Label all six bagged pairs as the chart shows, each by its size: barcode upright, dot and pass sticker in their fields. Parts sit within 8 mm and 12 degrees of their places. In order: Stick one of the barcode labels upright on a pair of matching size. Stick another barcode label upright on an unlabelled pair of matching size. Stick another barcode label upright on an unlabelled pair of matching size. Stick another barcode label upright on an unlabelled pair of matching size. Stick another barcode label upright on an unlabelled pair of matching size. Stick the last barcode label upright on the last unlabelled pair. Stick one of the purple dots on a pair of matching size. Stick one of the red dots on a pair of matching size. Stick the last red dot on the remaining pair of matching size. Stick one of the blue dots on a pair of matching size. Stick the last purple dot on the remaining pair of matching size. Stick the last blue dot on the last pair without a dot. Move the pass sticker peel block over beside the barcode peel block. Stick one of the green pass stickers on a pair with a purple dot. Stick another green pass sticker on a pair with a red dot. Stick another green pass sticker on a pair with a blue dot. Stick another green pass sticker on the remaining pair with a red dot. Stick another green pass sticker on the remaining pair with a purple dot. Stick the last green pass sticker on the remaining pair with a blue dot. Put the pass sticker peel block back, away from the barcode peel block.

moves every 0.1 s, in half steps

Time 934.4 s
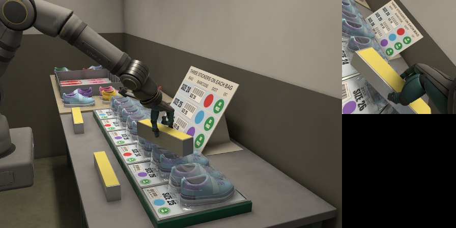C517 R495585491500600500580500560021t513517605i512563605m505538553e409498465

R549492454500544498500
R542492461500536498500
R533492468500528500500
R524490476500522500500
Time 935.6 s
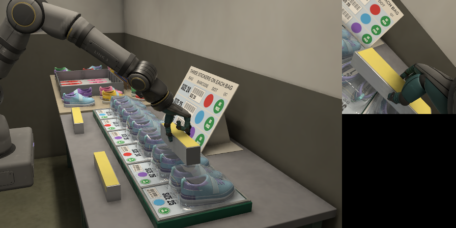C517 R505585481501600500594499533021t513517605i512563605m505538553e413500469

B521476501
B529466502
B533462502
B532463501
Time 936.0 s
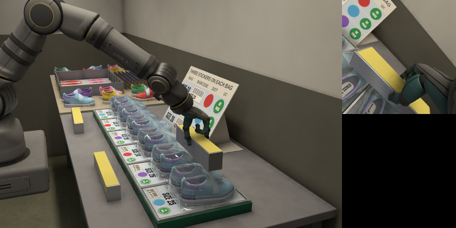C517 R521585473500600501594499533021t512517604i512563605m505538553e428500461

B526470501
R496490503 B517480501
hold
hold
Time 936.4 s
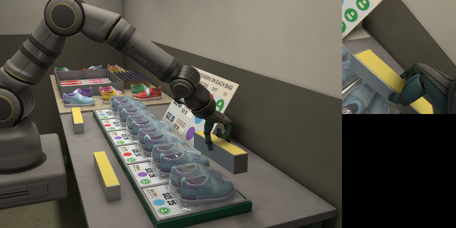C517 R532586468500600501594500534021t511517604i512563605m505538553e439500455

hold
hold
hold
hold
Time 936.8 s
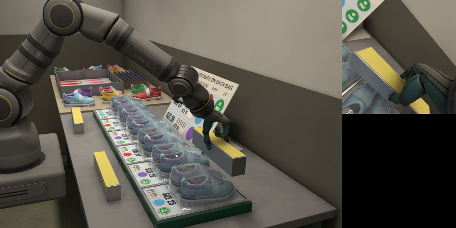C517 R531585469500600500594499534021t511517604i512563605m505538553e438500455

hold
R509490505
R520490511
R535490517t505534487
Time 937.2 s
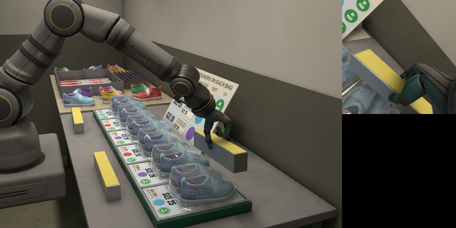C517 R533585469500600500594499534021t511517604i512563605m505538553e439501456

R546494521
R559498527
R570504533
R575514534
